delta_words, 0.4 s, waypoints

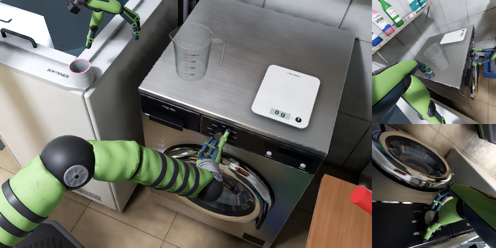R 126 935 652, 39 0 92, -45 87 19, 61, tips 16 1 145, 23 76 143, 6 78 143. L -196 703 827, 0 100 0, -93 0 -37, 118, tips 15 27 141, 23 -110 144, 6 -110 144. Camera 1712, 2 80 60, 100 -2 0

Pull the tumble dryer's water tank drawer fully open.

R left 1 near 5 open 1t499501500i500503500m500501500 L tipaway 0
